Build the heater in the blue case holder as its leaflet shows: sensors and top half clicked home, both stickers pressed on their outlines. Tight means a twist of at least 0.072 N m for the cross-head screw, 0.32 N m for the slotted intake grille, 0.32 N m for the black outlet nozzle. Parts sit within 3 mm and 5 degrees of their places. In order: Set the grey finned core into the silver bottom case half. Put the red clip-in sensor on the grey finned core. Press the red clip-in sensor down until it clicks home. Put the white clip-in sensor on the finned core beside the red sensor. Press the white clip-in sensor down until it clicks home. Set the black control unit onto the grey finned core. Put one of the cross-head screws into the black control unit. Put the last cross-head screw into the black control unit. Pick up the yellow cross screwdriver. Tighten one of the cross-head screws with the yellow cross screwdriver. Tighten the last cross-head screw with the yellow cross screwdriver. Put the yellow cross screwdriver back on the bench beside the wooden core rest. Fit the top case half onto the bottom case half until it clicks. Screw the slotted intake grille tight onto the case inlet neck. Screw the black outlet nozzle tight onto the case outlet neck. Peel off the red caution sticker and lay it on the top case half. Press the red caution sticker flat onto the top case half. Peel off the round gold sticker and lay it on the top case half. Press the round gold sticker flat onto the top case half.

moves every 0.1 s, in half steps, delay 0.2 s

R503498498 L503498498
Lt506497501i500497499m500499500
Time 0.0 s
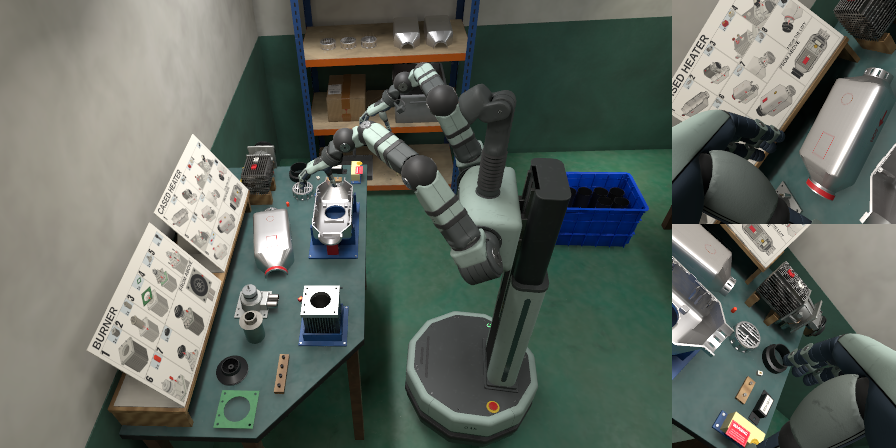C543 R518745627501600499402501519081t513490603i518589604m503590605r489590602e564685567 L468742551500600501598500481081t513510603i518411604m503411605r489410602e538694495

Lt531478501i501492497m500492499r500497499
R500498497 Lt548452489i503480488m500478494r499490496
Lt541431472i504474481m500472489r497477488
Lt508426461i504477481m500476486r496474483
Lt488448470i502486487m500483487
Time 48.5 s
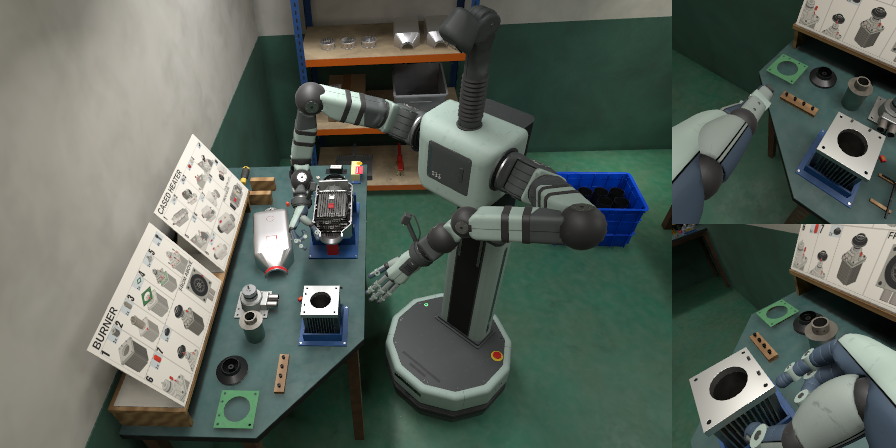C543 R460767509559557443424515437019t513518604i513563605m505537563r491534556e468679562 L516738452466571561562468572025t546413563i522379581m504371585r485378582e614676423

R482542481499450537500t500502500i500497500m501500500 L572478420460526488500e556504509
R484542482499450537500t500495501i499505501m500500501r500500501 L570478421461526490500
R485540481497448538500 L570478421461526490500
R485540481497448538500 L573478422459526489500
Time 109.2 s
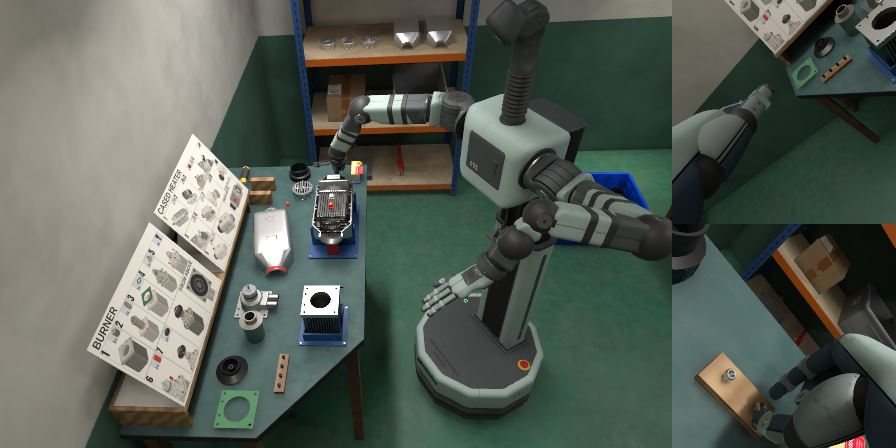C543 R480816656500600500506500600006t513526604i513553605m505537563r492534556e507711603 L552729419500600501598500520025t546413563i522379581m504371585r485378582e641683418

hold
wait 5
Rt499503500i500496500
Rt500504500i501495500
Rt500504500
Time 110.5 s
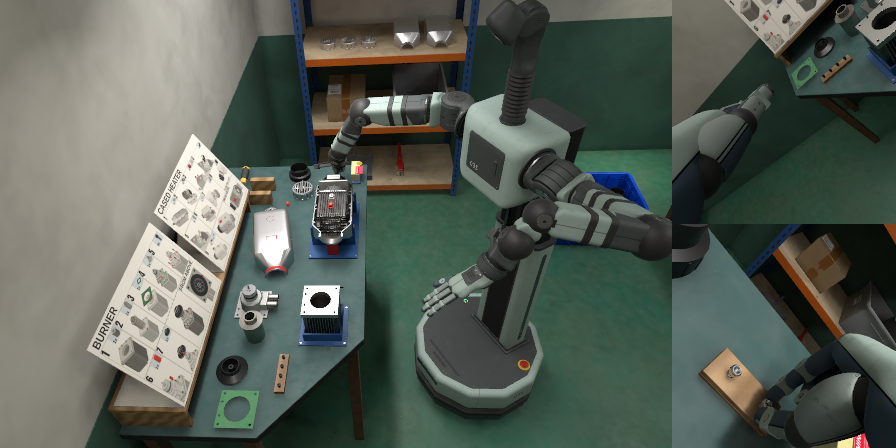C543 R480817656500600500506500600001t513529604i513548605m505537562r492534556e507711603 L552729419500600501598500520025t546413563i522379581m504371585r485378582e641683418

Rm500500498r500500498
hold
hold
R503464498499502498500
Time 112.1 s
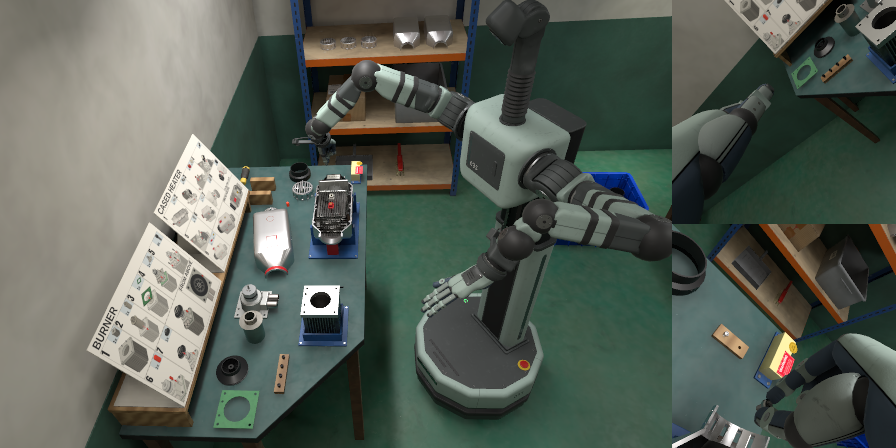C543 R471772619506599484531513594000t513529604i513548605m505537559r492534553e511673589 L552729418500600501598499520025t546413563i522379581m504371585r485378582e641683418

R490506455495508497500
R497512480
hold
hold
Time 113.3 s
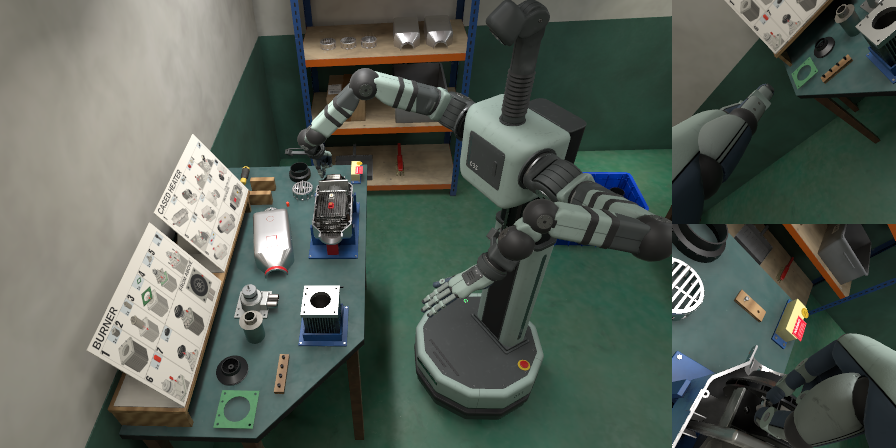C543 R469777606506598480537516592000t513529604i513548605m505537559r492534553e509677584 L552729418500600501598500520025t546413563i522379581m504371585r485378582e641683418

R503502500
hold
hold
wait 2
R502500499
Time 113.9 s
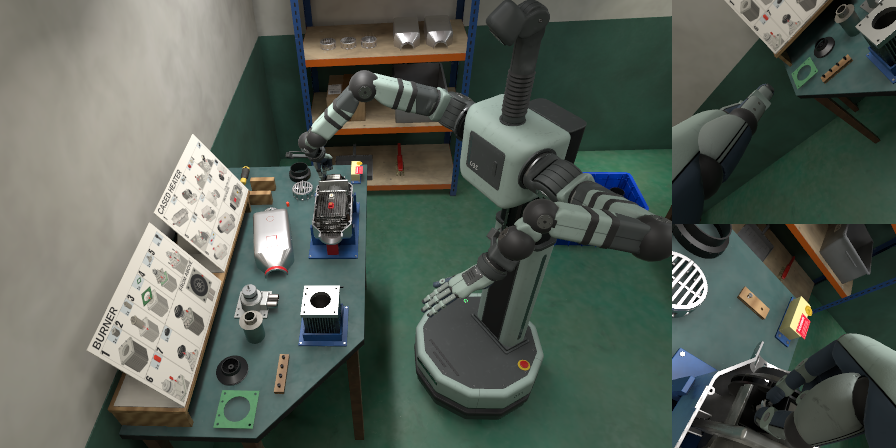C543 R469778606506598480537516592000t513529604i513548605m505537559r492534553e508678584 L552729418500600501598500520025t546413563i522379581m504371585r485378582e642683418

R502502499
hold
R501502502
R503504500
R503504500
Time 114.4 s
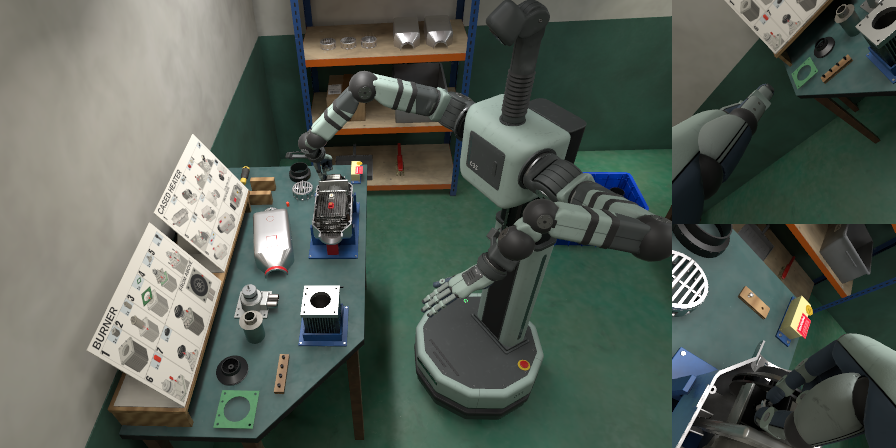C543 R469778606506598480537516592000t513529604i513548605m505537559r492534553e508679584 L552729418500600501598500520025t546413563i522379581m504371585r485378582e642683418

R503504500
R502502499
hold
hold
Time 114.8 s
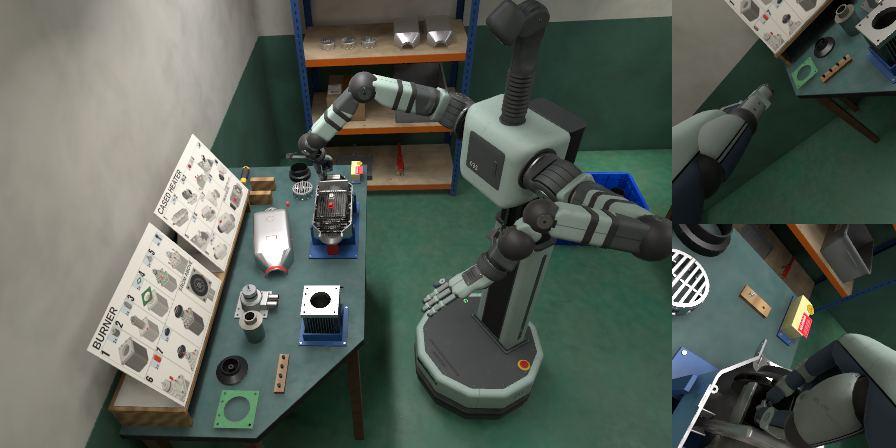C543 R469779606506598480537516592000t512529604i513548605m505537559r492534553e508679584 L552729418500600501598500520025t546413563i522379581m504371585r485378582e641683418

hold
hold
hold
R501502502
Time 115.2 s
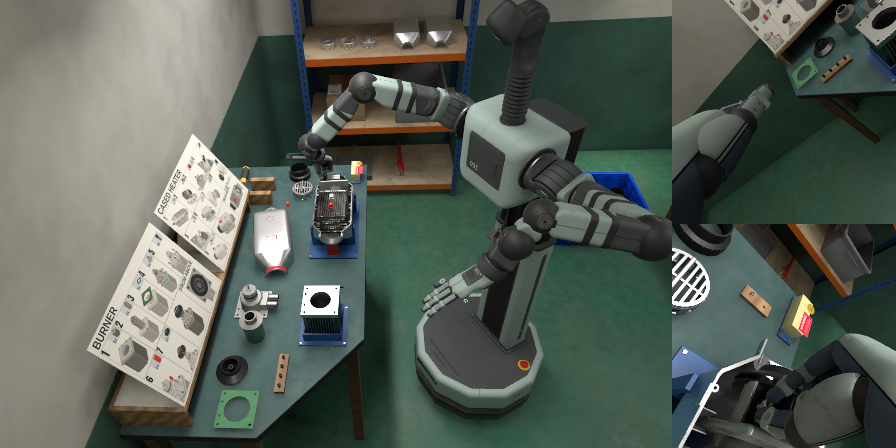C543 R469779605506598480537516592000t512529604i513548605m505537559r492534553e508679584 L552729418500600501598500520025t546413563i522379581m504371585r485378582e641683418

hold
hold
hold
R503498500
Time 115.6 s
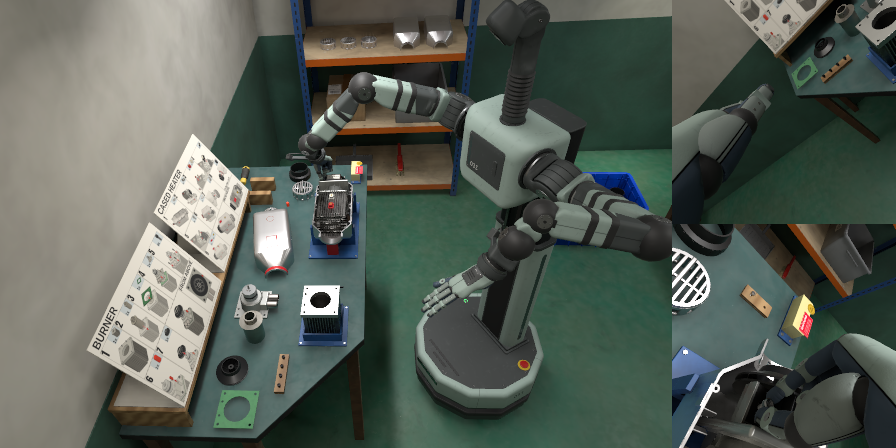C543 R469780605506598480537516592000t512530604i513548605m505537559r492534553e508680584 L552729418500600501598500520025t546413563i522379581m504371585r485378582e641683418

R502496503
hold
R501496504
hold
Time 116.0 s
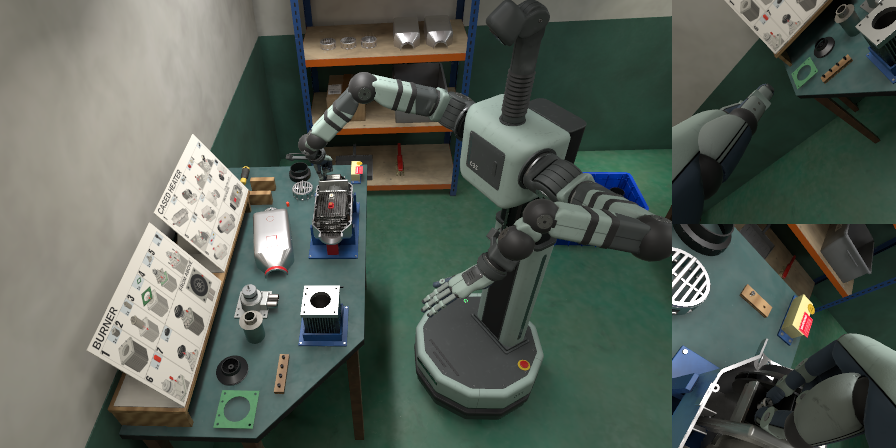C543 R469779606506598480537516592000t512530604i513548605m505537559r492534553e508679584 L552729418500600501598499520025t546413563i522379581m504371585r485378582e641683418

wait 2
R503500500
R503502500
hold
R503502500
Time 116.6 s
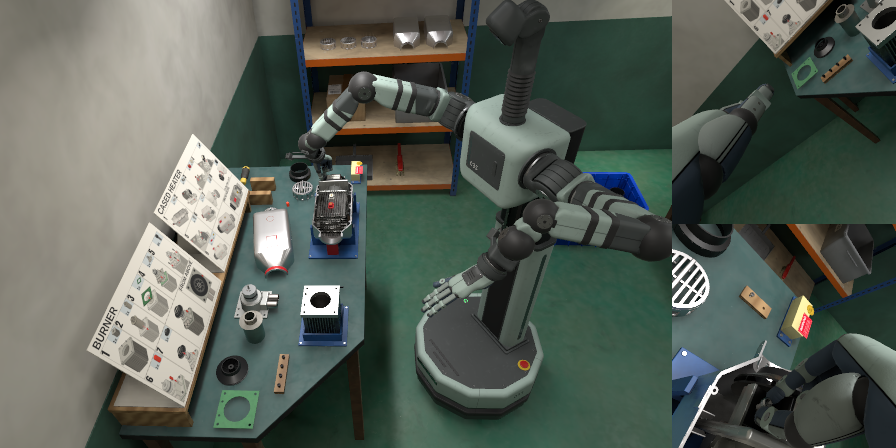C543 R469779606506598480537516592000t512530604i513548605m505537559r492534553e508679584 L552729418500600501598500520025t546413563i522379581m504371585r485378582e642683418

hold
hold
hold
R502500503
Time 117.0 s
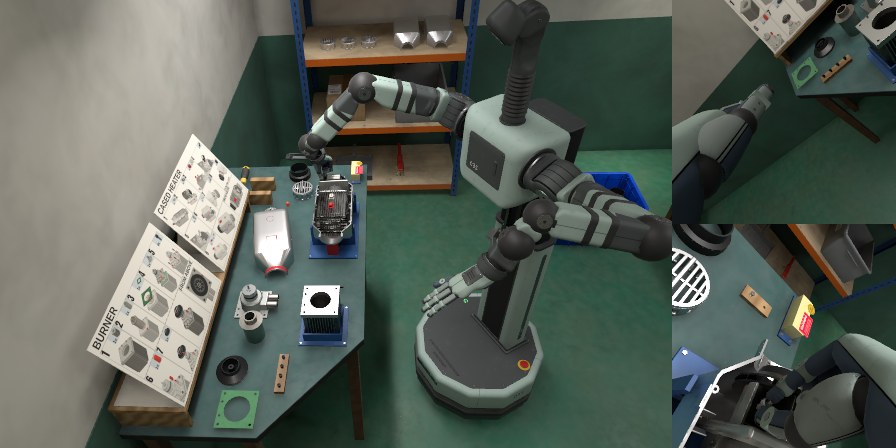C543 R469780606506598480537516592000t512530604i513548605m505537559r492534553e508679584 L552729418500600501598500520025t546413563i522379581m504371585r485378582e642683418

R504500502
R504502502
R504502502
hold
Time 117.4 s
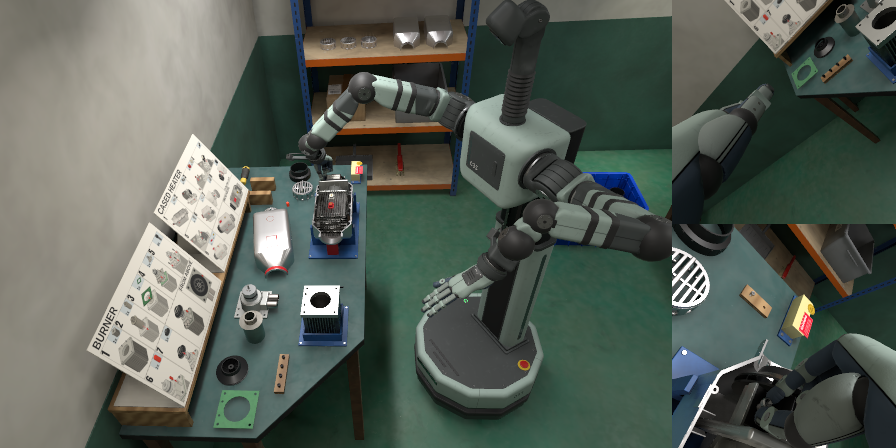C543 R469780606506598480537516592000t512530604i513548605m505537559r492534553e508679584 L552729418500600501598500520025t546413563i522379581m504371585r485378582e642683418

hold
hold
R502500499
hold
hold
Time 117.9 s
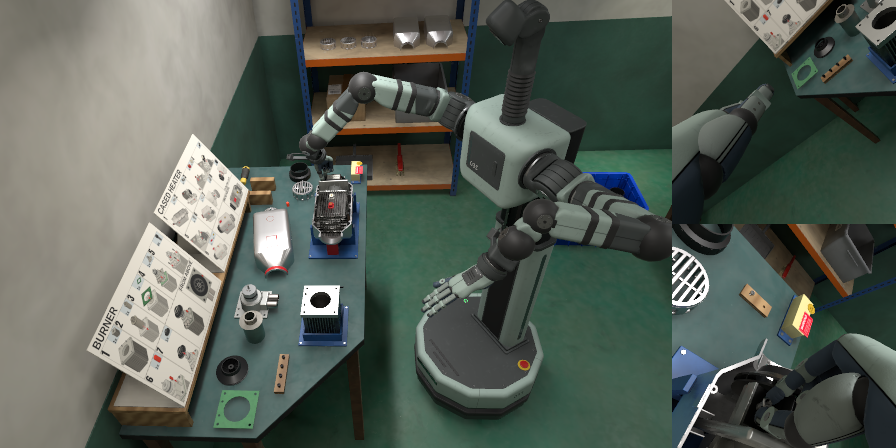C543 R469780606506598480537516592000t512530604i513547605m505537559r492534553e508679584 L552729418500600501598500520025t546413563i522379581m504371585r485378582e641683418

hold
R504500499
hold
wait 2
Rt500501500i500499500
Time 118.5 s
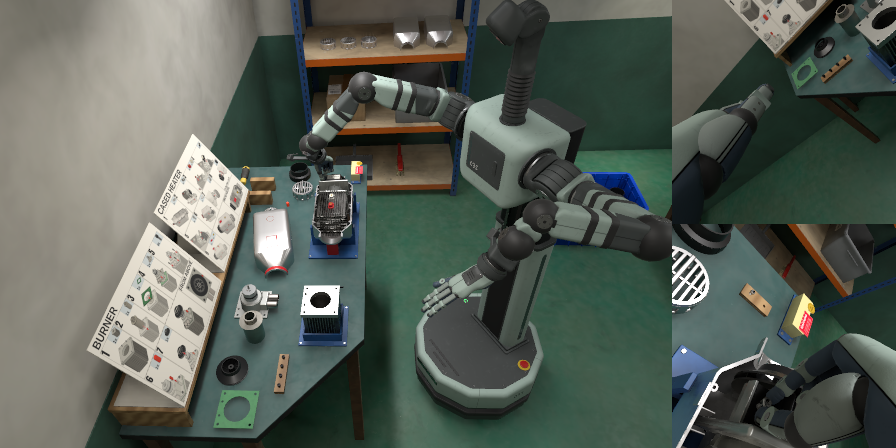C543 R469780606506598480537516592000t512530604i513547605m505537559r492534553e508679584 L552729419500600501598499520025t546413563i522379581m504371585r485378582e641683418

Rt500501500i500501500
Rt500499500
hold
Rt500498500i500502500
hold
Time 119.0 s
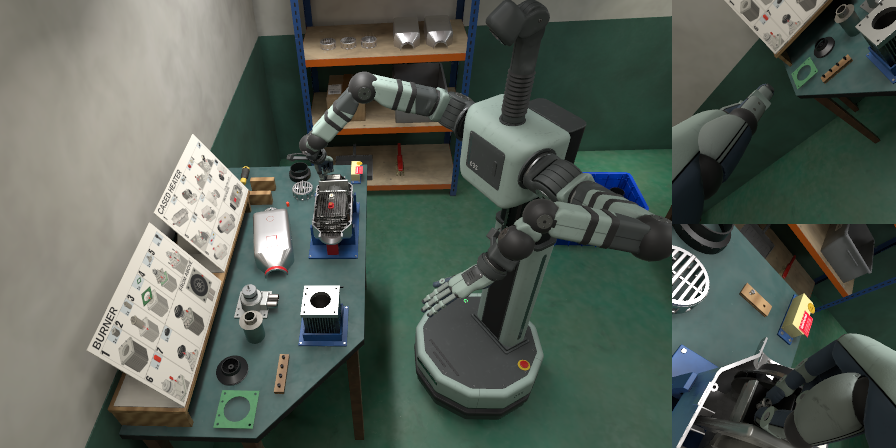C543 R470780606506598480537516592000t513529604i514548605m505537559r492534553e508679584 L552729418500600501598500520025t546413563i522379581m504371585r485378582e641683418

Rt500497500i499503500
hold
hold
Rt500496501i499503501
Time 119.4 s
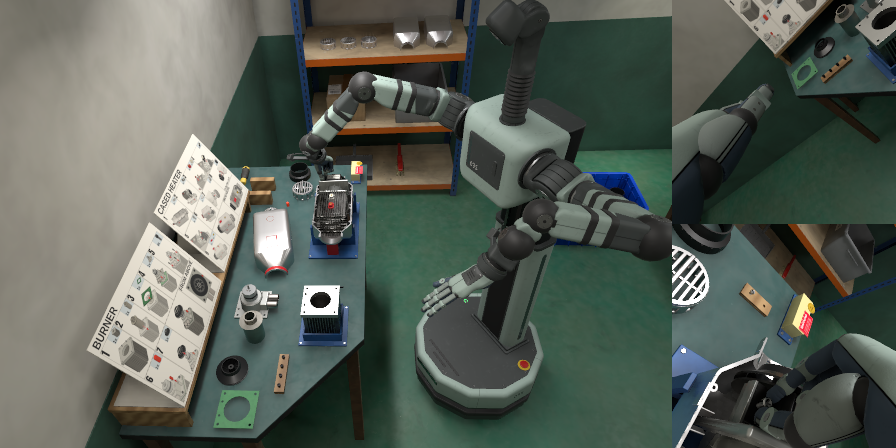C543 R470780606506598480537516592001t513529604i514548604m505537559r492534553e508679584 L552729419500600501598500520025t546413563i522379581m504371585r485378582e641683418

Ri499504501
hold
Rt500496500
Rt500495500
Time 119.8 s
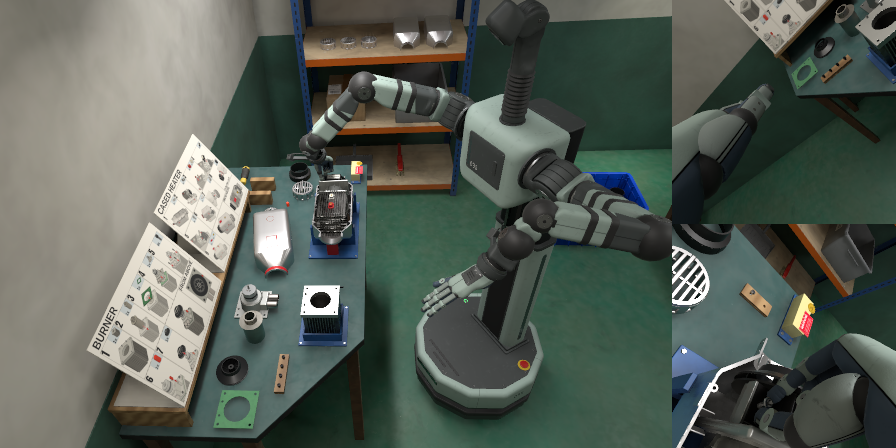C543 R469780606506598480536517592001t512529604i513548605m505537559r492534553e508679584 L552729419500600501598500520025t546413563i522379581m504371585r485378582e641683418

Ri499505501
R503496500t500494501
R504490502
R502476506i499505501
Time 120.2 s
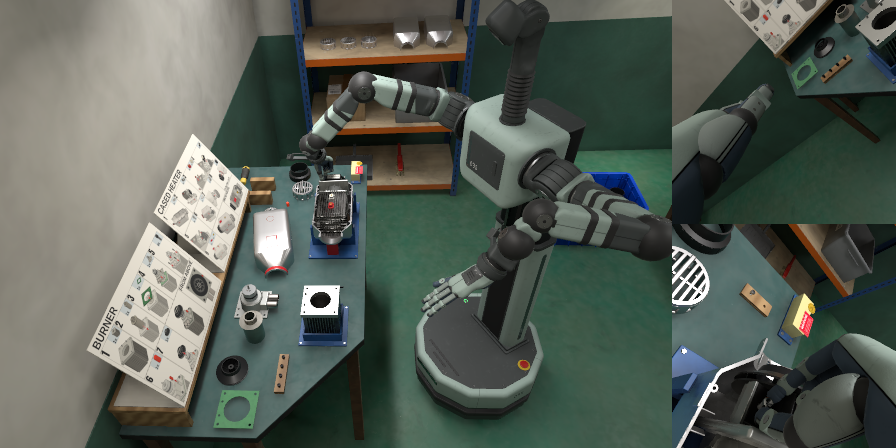C543 R469780606506598480536517592002t513529603i513549605m505537559r492534553e508679584 L552729419500600501598500520025t546413563i522379581m504371585r485378582e641683418

R502462509e509476493
R500444513t500500501
R498430514t500503500i499500500
R498432514i500499500m500500501r500500501
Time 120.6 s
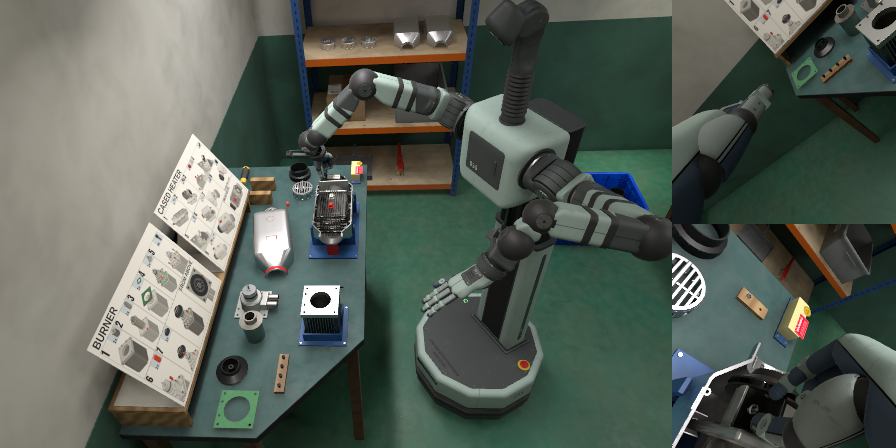C543 R469774607506598480536516592009t513523604i513553605m505537559r492534553e510674584 L552729418500600501598500520025t546413563i522379581m504371585r485378582e642683418

R498444514m500500502r500500502
R499468508i500499500r500500502
R500488503m500500502
Rr500500501
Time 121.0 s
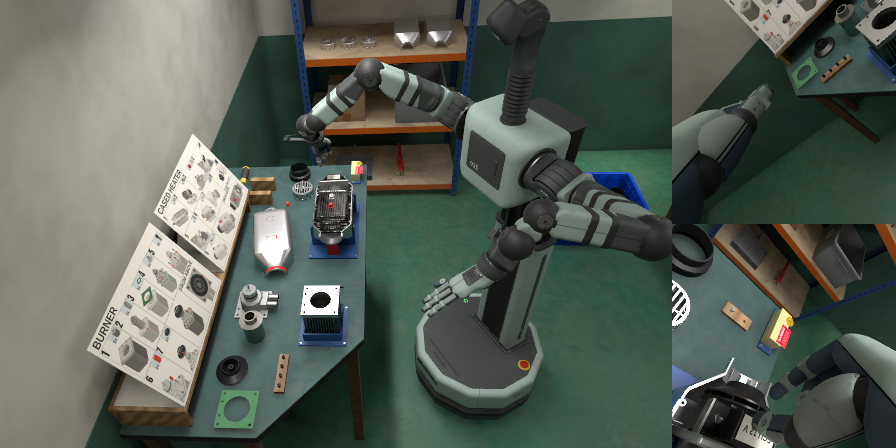C543 R469761610506598480537517592006t513526604i513553606m505537561r492534554e513667583 L552729418500600501598500520025t546413563i522379581m504371585r485378582e642683418

hold
Li500501501
Lt509507504i498505505m500506506r500501501
Lt519528517i495513513m499538520r500517513
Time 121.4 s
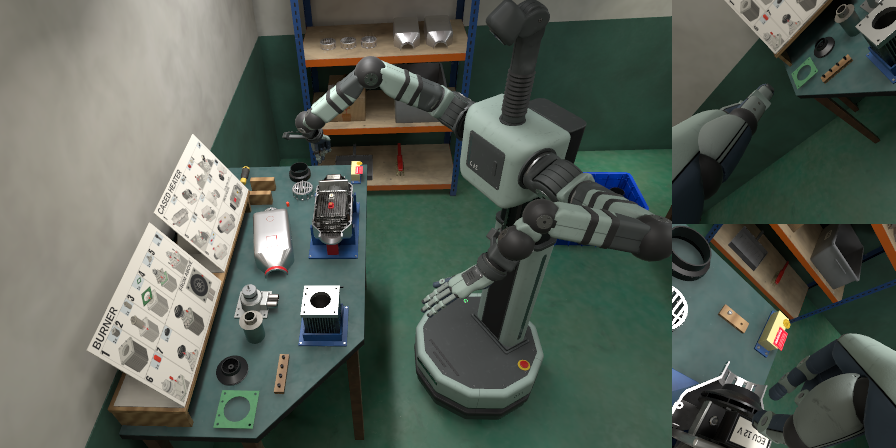C543 R468761610506598480537516592005t513526604i513552606m505537562r492534555e513667583 L552729418500600501598499520025t546413563i522379582m504371585r485378582e641683418

Lt512553532i493522517m500577507r503560516
Lt483571537i493523514m501579474r506582487
Lt451572525i496517509m502549458r506563462
Lt458547510r503526459
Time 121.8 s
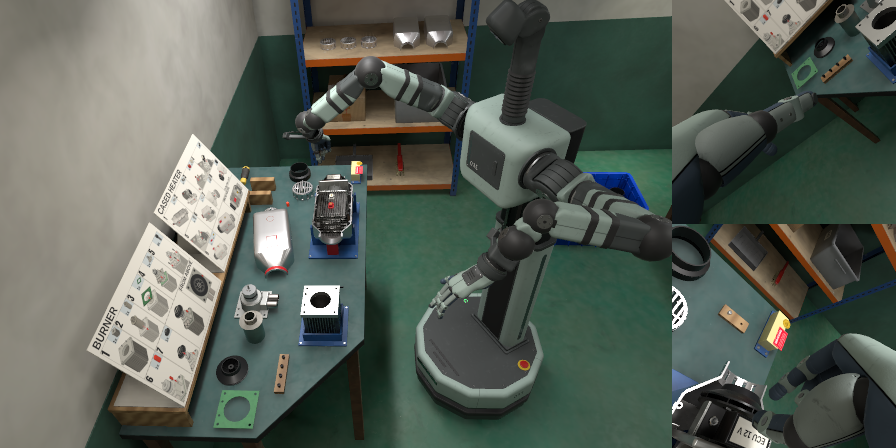C543 R468761610506598480537516592005t513526604i513552606m505537562r492534555e513667583 L552729418500600501598500520023t560461594i515403601m504448593r488440596e642683418

Lt472525499m501503489
Lt488510497m500501497r500501493
hold
Lm500500499
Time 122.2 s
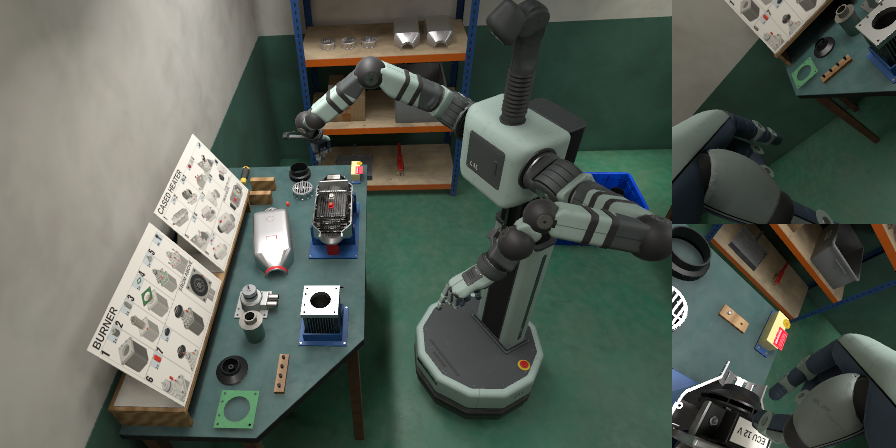C543 R468761610506598480537516592005t513526604i513552606m505537562r492534555e513667583 L552729418500600501598500520059t515509604i513411604m505463563r491466556e642683418

Lt499501500
hold
hold
R505492491500482503500
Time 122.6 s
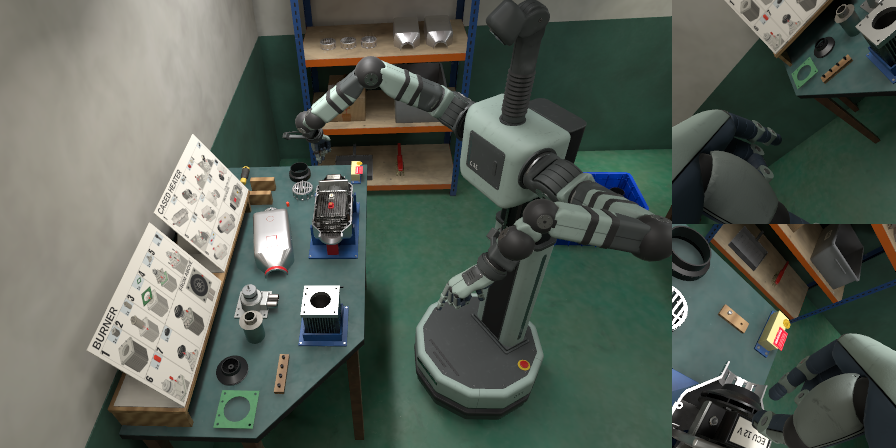C543 R468761610506598480537516592005t513526604i513552606m505537562r492534555e513667583 L552729418500600501598500520061t513511603i513411604m505463563r491466555e642683418

R507484479499462506500
R509474470499448506500
R511472466499442506500
R511472466501440507500
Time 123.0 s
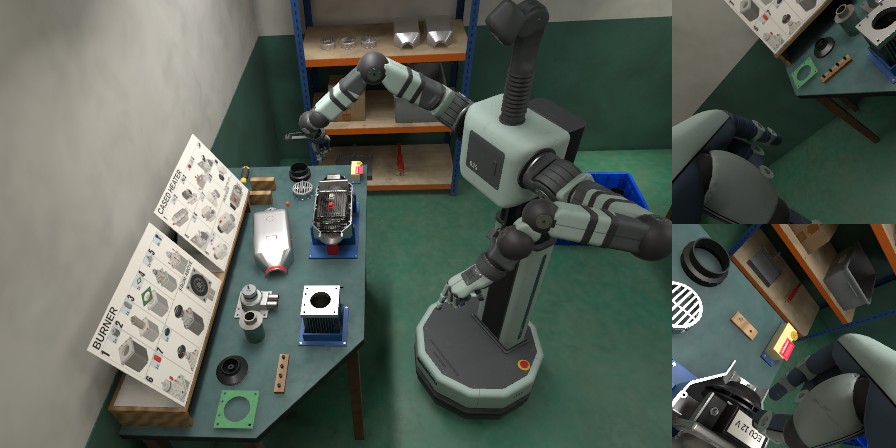C543 R469758606508598481513518598005t513526604i513552606m505537562r492534555e517661582 L552729419500600501598499520061t513511603i513411604m505463563r491466555e642683418

R511472466501438507500
R508472465501438507500
R508474465499438506500
R511474466499438506500
